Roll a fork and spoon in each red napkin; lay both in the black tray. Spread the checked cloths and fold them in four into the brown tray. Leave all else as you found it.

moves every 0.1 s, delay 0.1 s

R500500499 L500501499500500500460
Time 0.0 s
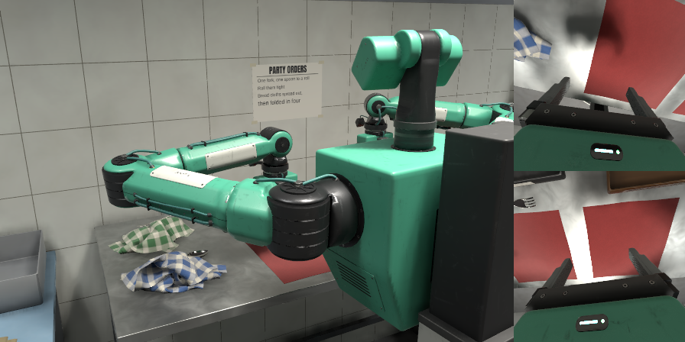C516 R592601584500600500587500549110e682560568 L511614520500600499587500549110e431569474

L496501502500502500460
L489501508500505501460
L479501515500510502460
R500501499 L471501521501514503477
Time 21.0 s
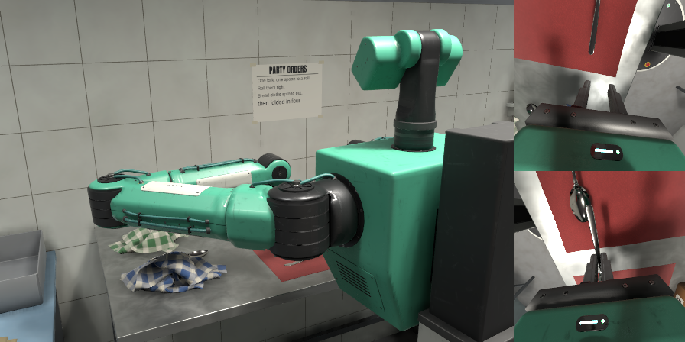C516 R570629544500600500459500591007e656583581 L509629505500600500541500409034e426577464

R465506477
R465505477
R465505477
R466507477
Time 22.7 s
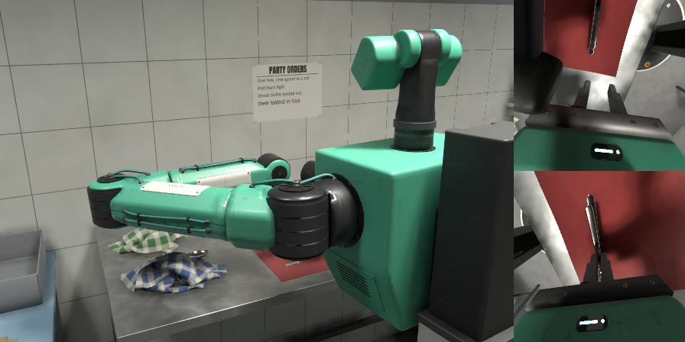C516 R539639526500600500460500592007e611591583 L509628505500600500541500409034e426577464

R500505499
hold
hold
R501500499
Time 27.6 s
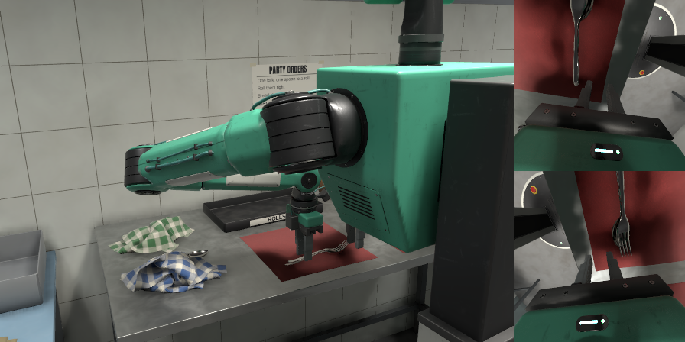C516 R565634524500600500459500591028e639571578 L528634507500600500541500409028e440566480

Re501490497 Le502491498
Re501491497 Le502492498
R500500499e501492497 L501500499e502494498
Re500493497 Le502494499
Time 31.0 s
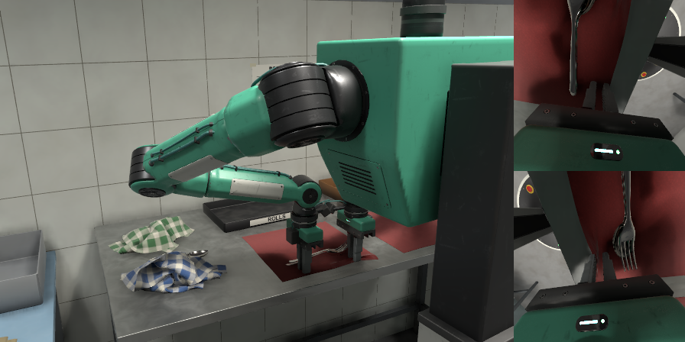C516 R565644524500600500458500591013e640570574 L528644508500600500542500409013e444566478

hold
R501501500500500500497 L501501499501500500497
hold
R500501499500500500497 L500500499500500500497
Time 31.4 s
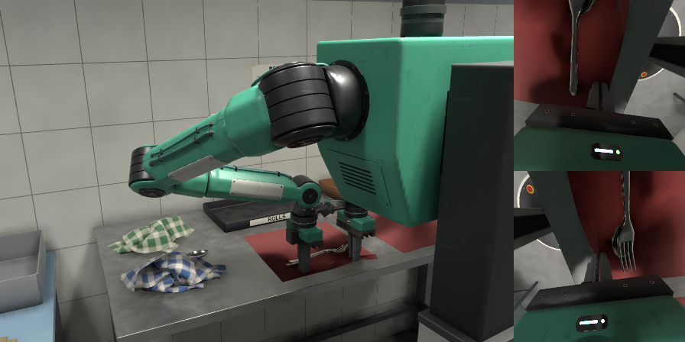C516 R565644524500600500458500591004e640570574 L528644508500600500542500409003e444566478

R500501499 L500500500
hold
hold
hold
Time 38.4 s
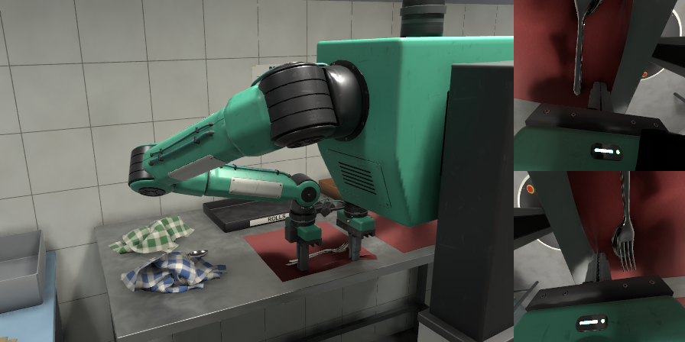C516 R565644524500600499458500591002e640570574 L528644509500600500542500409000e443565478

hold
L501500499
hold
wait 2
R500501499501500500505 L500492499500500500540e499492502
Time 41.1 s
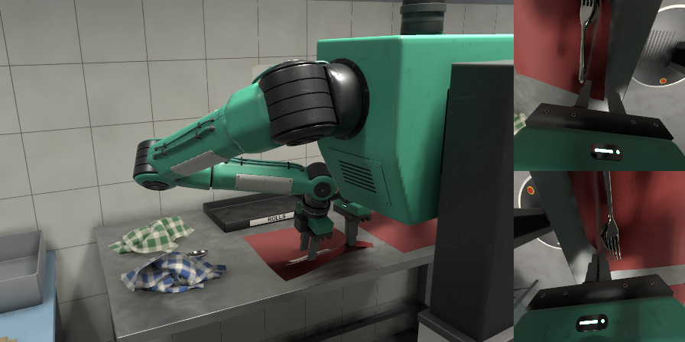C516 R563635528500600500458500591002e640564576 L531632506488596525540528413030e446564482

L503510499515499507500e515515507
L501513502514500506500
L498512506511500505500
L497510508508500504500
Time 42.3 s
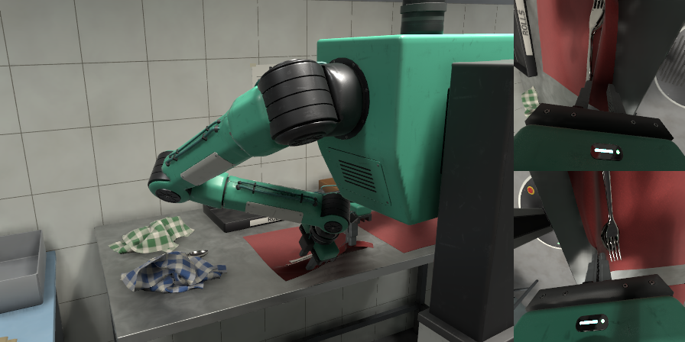C516 R563635528500600500458500591002e640564576 L530639510476582552535558426030e453571485

R499499502498499499500 L506501493
R497497505496500498500 L507501493
R495497508493500496500 L507502493
R494497509490500495500 L506502494e506503504
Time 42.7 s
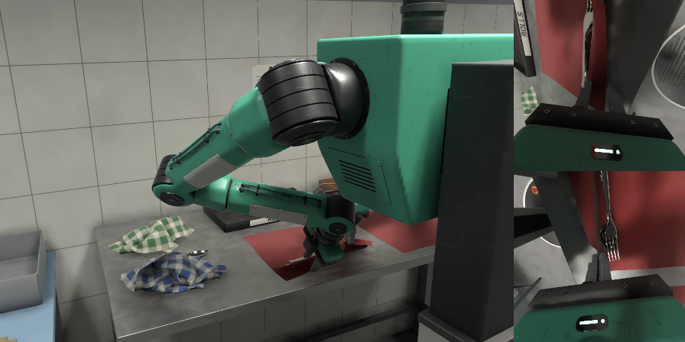C516 R562634529502600497458503591002e640563577 L532639508476582552535558426030e455573485

R494499508489500495500 L503501496
R496501506489500496500
R497501506490500496500
R497501506491500495500
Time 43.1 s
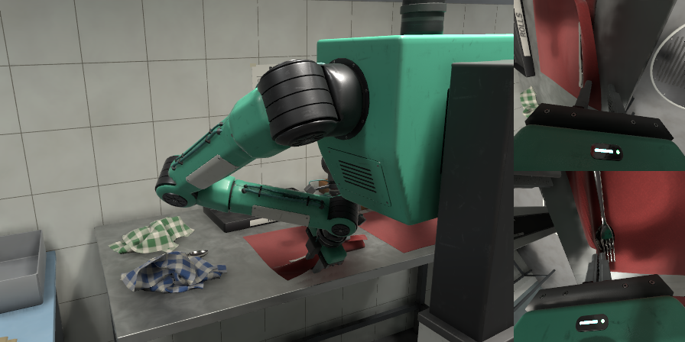C516 R560633533509597479459523588002e639561578 L534639506476582552535558426030e457574486

R497501505492500496500e494497502
R498501503494500497500
R499501501
hold
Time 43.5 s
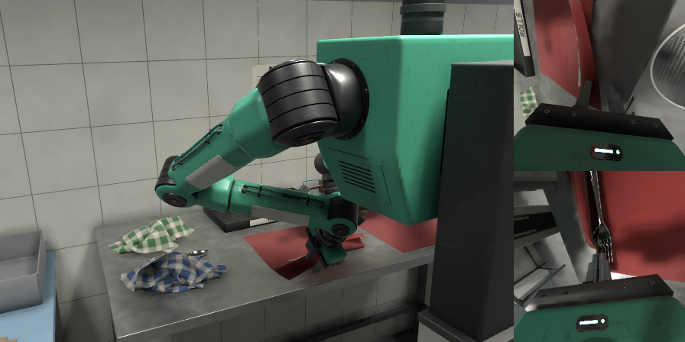C516 R559634536514594469461534586002e637561578 L534639506476582552535558426030e457574486

hold
hold
hold
hold
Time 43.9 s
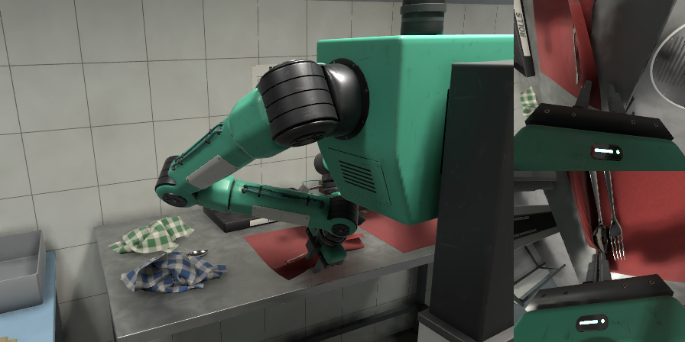C516 R559634536514594469461534585002e637561578 L534639506476582552535558426030e457574486

hold
L505501502502501500500
L510501506504503499500
L515501510506504497500
L518501512508505496500
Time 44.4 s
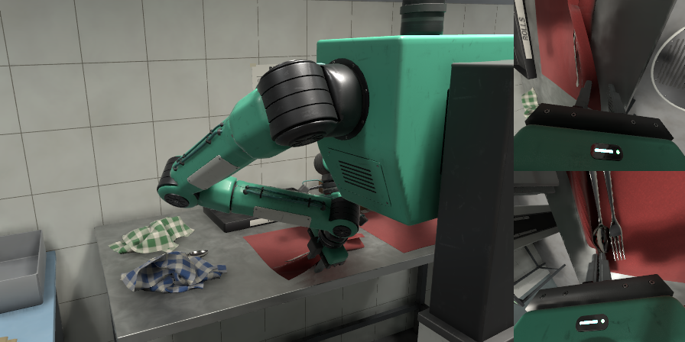C516 R559634536514594469461534585002e637561578 L536639508478580555534559427030e458575487

L518502513509506496500
L516502514508506496500e507498507
L507501516505503498500e502493507
L497499518e496490504
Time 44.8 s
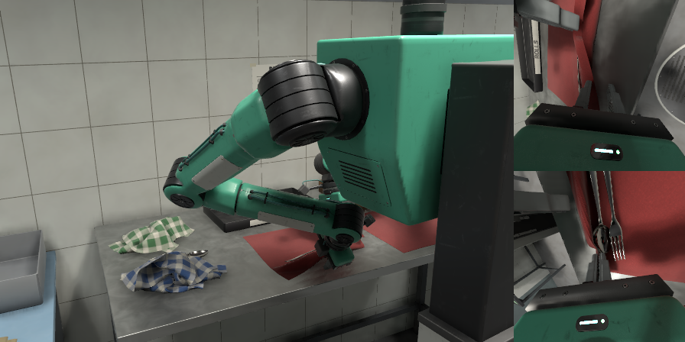C516 R559634536514594469461534585002e637561578 L542640513486575565532565431030e461575489

L491499517e492489502
L490498514
L491495508500499501500
L494493501499498502500
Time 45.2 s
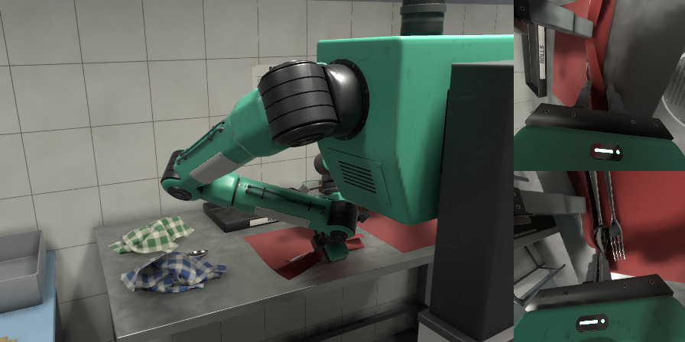C516 R559634536514594469461534585002e637561578 L541639520488573567531567433030e459571490

L497495498
L499499499
hold
hold
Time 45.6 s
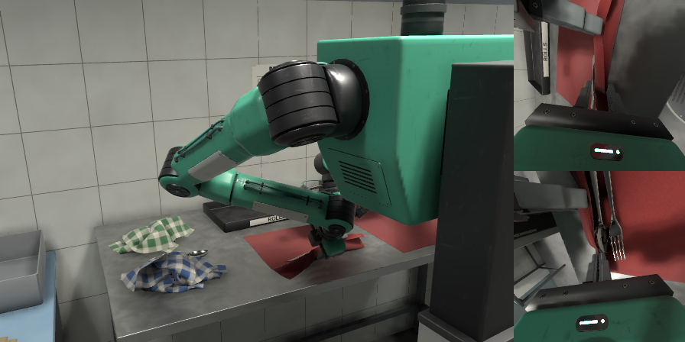C516 R559634536514594469461534585002e637561578 L539637522485574566532567432030e458570490

L497503500502499503500
L493505501504497505500
L489504496503496505500
L484503490500496504500
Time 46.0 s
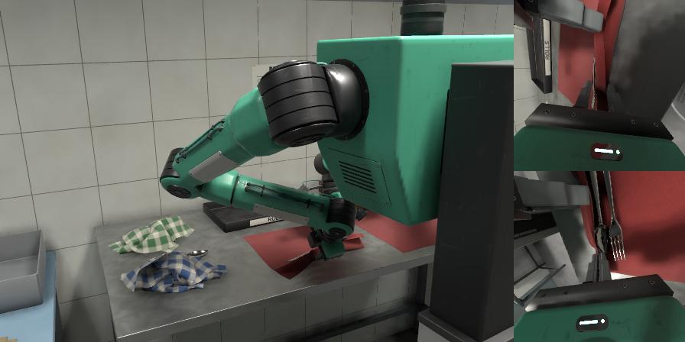C516 R559634536514594469461534585002e637561578 L537638522481571568530570435030e459571491

L481502486498497503500e491496493
L481501486498497503500e490495493
L482500487499497503500e489496492
L483500487e489496491
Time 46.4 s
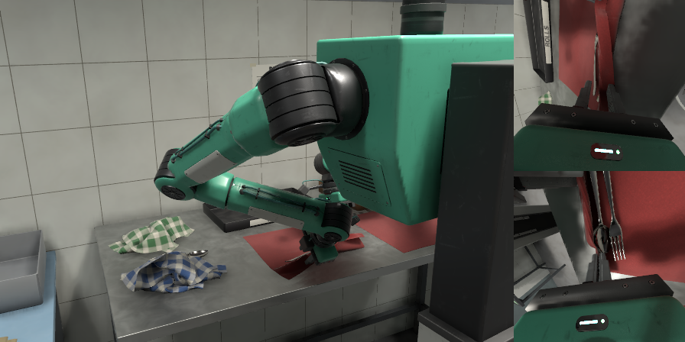C516 R559634536514594469461534585002e637561578 L529638518474571566530570436030e456571488

L485500489500498501500
L489500492
L495501496500499501500
L499501498
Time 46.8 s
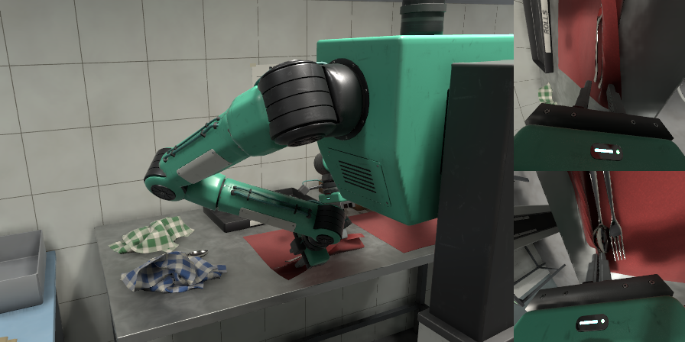C516 R559634536514594469461534585002e637561578 L523638513471571565530571436030e451569484

hold
hold
L500500498493500497500
L501500496487500494500
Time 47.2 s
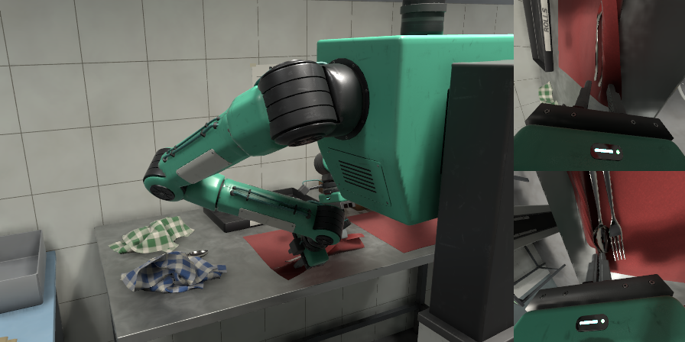C516 R559634536514594469461534585002e637561578 L522638513470570564530571436030e451570484

L501500495484500493500
L502500495484501493500e488483498
L501499496484501492500e489482497
L502499495485500492500e489483497
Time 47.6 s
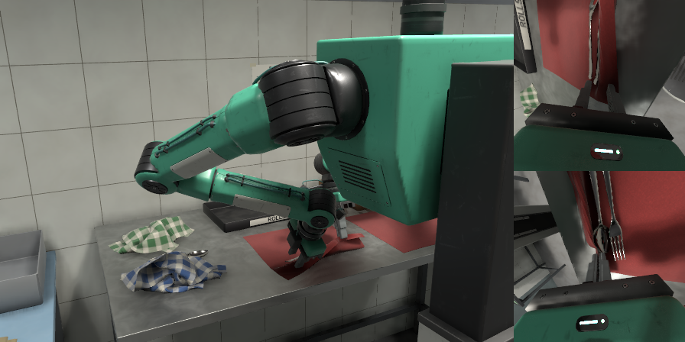C516 R559634536514594469461534585002e637561578 L523638511478585547536552422030e446564482

L501499494485500493500e491485497
L501500495484500493500
L501503496484500493500
L501507496484500493500
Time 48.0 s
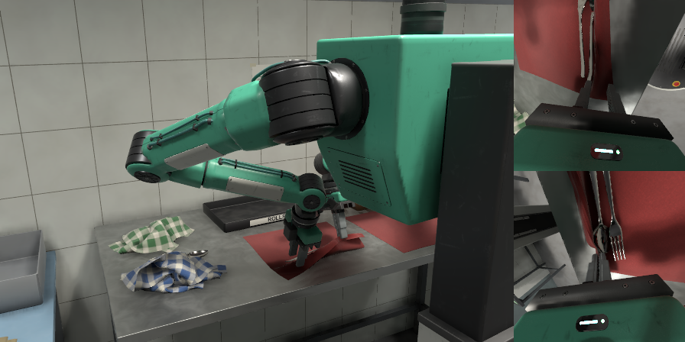C516 R559634536514594469461534585002e637561578 L523637510488596526540528413030e442557481

L501509496485500492500
L501508497486500493500
L500507498491500496500
L501506499
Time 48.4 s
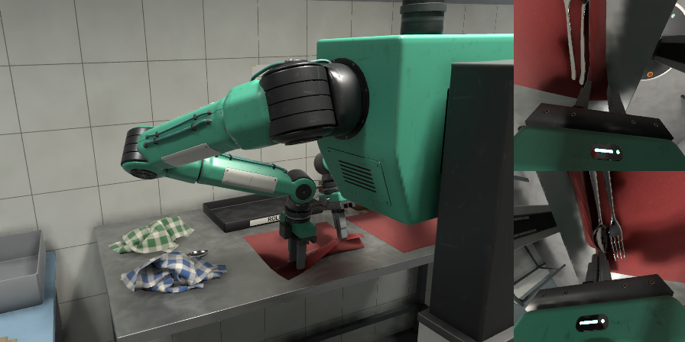C516 R559634536514594469461534585002e637561578 L523640508498600503542503409030e441555480

L501506499
L500506499
L500506499
L500506499
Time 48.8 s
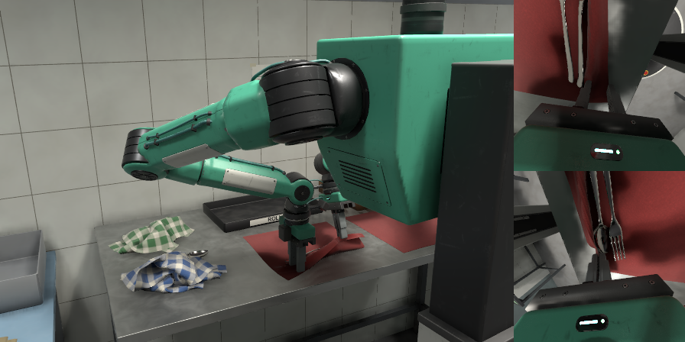C516 R559634536514594469461534585002e637561578 L523643508500600500542500409030e441557480

hold
hold
L501501499
hold
hold
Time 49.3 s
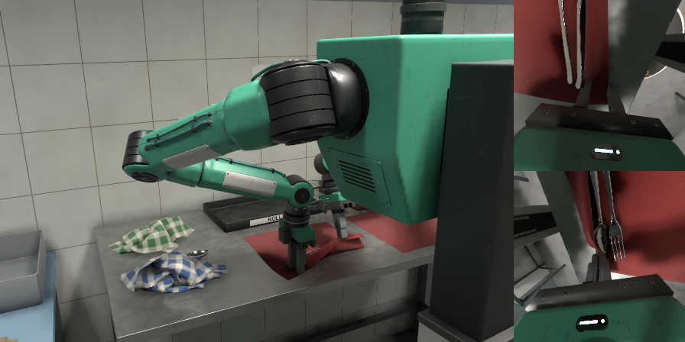C516 R559634536514594469461534585002e637561578 L523644508500600500542500409030e441557480

hold
L500501499500500500497
hold
L500501499500500500497
hold
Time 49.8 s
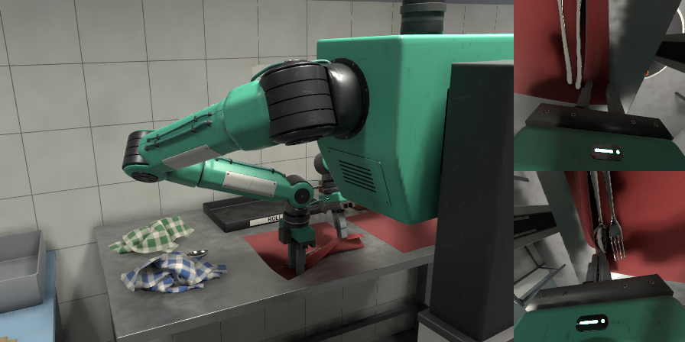C516 R559634536514594469461534585002e637561578 L523644508500600500542500409025e441557480

L500500499500500500497
hold
L501500500500500500497
hold
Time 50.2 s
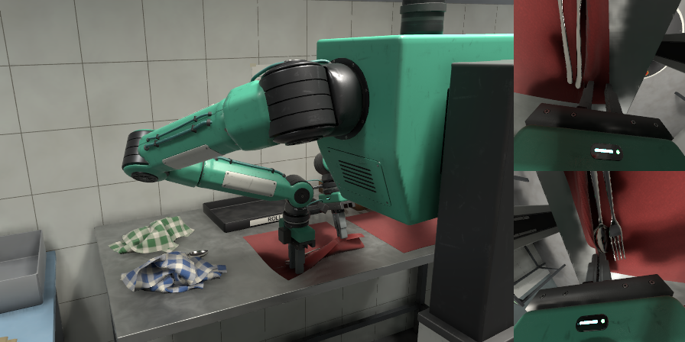C516 R559634536514594469461534585002e637561578 L523644508500600500542500409022e441557479

L500501499500500500497
L500501499
L500501499500500500497
hold
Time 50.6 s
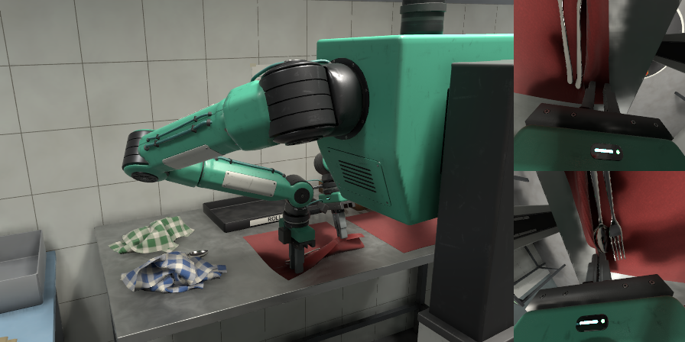C516 R559634536514594469461534585002e637561578 L523644508500600500542500409013e441557480

L501501499500500500497
hold
L500500499501500500497
L500500499
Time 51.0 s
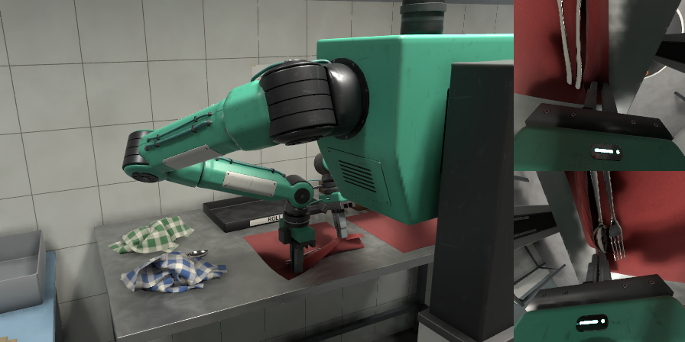C516 R559634536514594469461534585002e637561578 L523644508500600500542500409004e441557480

L500501499500500500497
hold
hold
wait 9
L501499500500500500528
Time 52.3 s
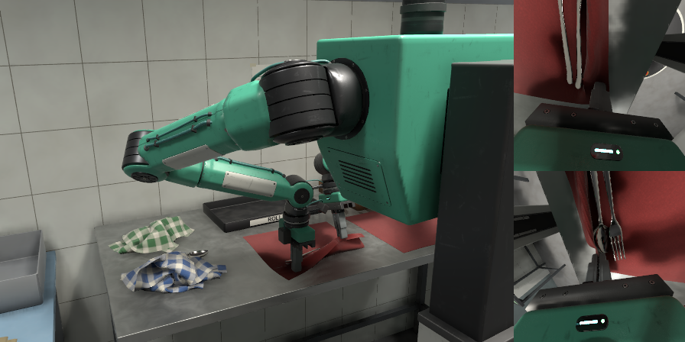C516 R559634536514594469461534585002e637561578 L523644508500600500542500409000e441557479

L500498500
hold
hold
hold
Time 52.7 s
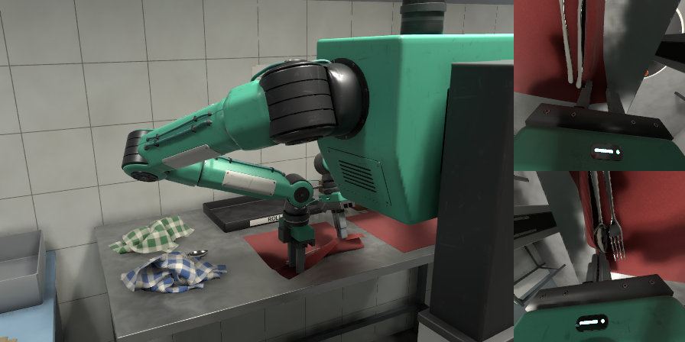C516 R559634536514594469461534585002e637561578 L523643508500600500542500409028e441557479

hold
L501503499
L501505499
L500505499
L500504500
hold
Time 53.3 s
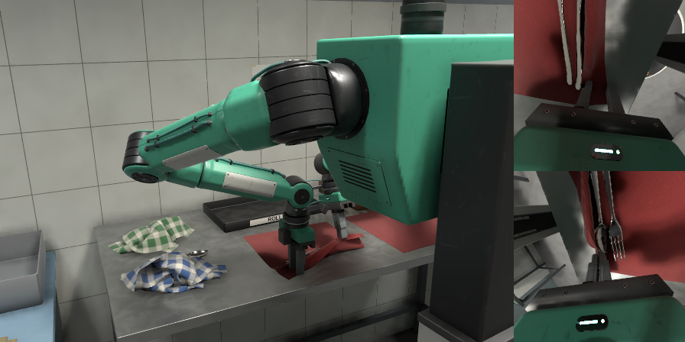C516 R559634536514594469461534585002e637561578 L523645508500600500542500409028e441558479

hold
hold
L500502499500500500497
L500502499500500500496
hold
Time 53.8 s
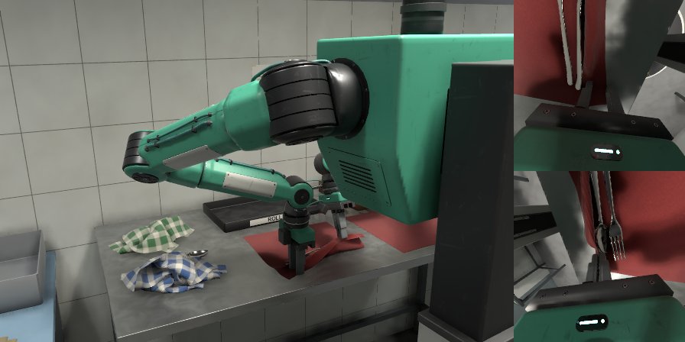C516 R559634536514594469461534585002e637561578 L523645508500600500542500409025e441558479

L500502499500500500497
hold
L500502499500500500497
hold
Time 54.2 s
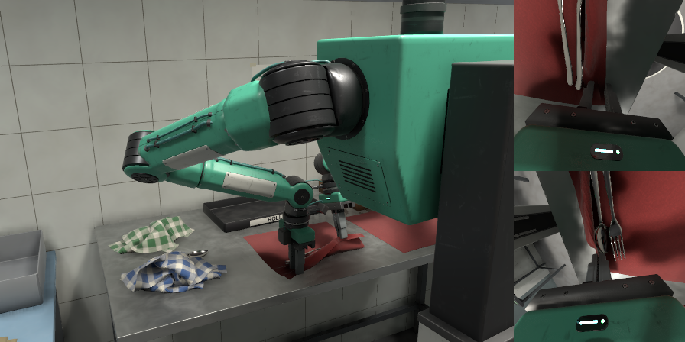C516 R559634536514594469461534585002e637561578 L523645508500600500542500409021e441558479

L500502499501500500497
hold
L500502499500500500497
hold
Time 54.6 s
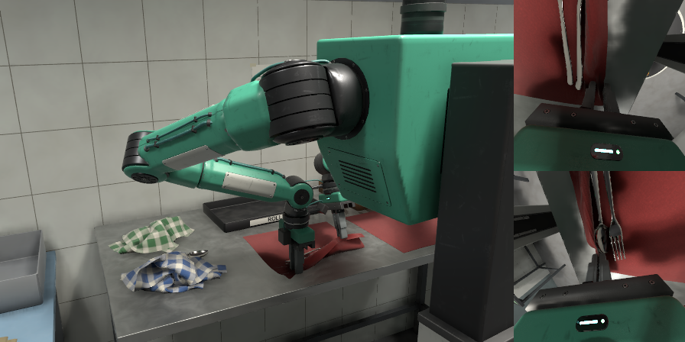C516 R559634536514594469461534585002e637561578 L523645508500600500542500409015e441558479

L500502499500500500497
hold
L500502499500500500497
hold
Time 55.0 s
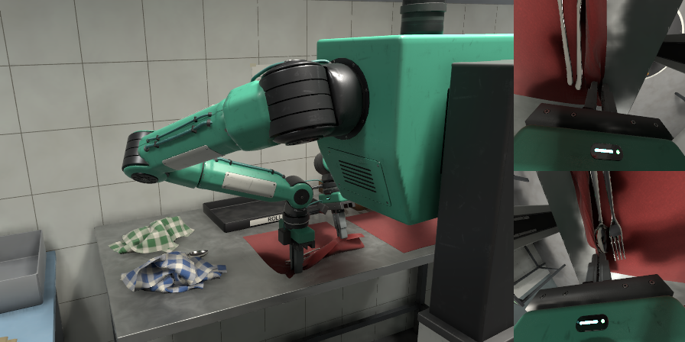C516 R559634536514594469461534585002e637561578 L523645508500600500542500409009e441558479

L500502499500500500497
hold
hold
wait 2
L500502499500500501508
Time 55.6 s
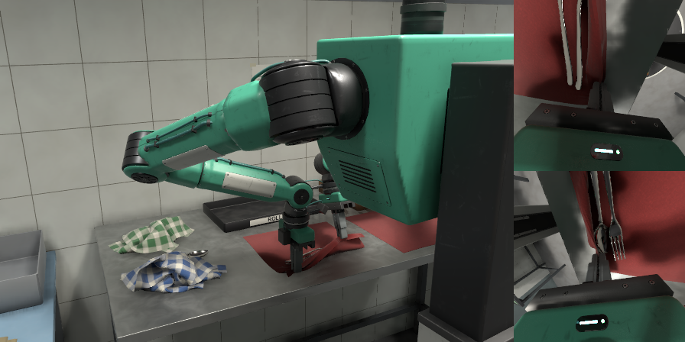C516 R559634536514594469461534585002e637561578 L523645508500600500542500409002e441558479

hold
hold
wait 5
R500500500 L500499500500500499505
R500499500 L499496500499500499500e498493502
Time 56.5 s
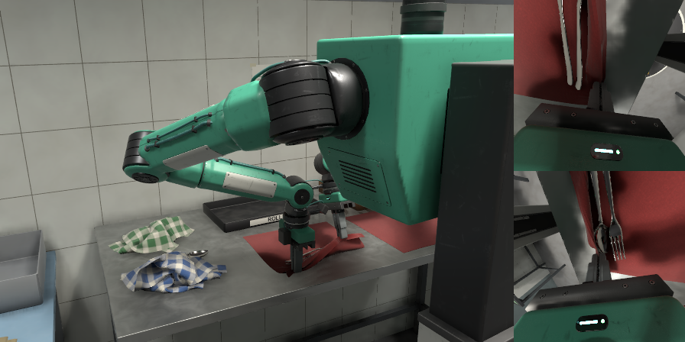C516 R559634536514594469461534585002e637561578 L523645509500600500542500409002e441558480

R500498500 L499491501498500499500
R500498500499500500500 L499487502497500499500
R500498501 L498486503497500499500
R500498501 L497487504496500499500
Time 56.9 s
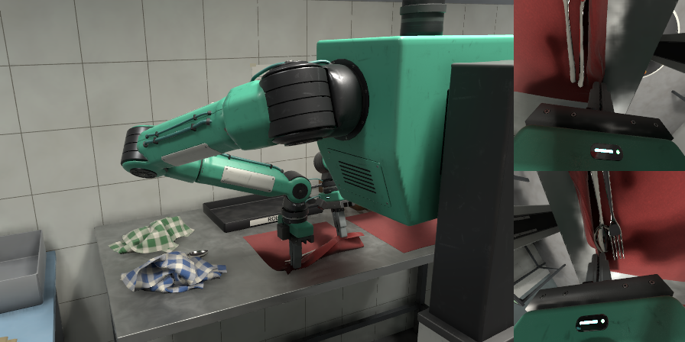C516 R559633536514594469460534585002e637560578 L523641509501600497542497409002e440555480

R499498501500500499500 L496490505495500498500
R499499502499500499500 L495491507494500497500
R499499502 L495491508494500497500
R500498502 L495491508493500497500
